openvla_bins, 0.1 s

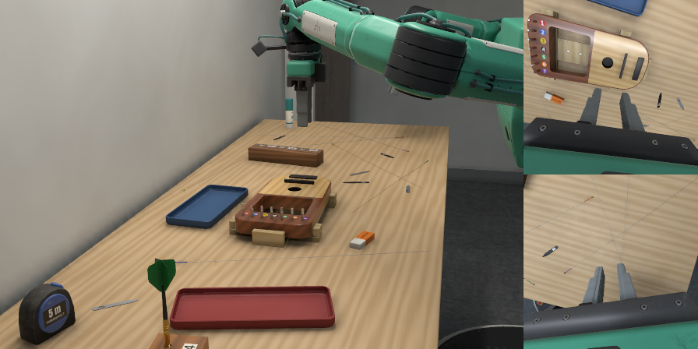R 384 -246 1851, -31 92 24, -9 -28 96, 20. L 87 -113 1294, 3 96 29, 25 -29 92, 30. Base. Camera 462, -2 -96 -29

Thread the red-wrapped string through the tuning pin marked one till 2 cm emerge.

133 137 132 129 139 123 48 128 128 128 128 128 128 69 128 128 128
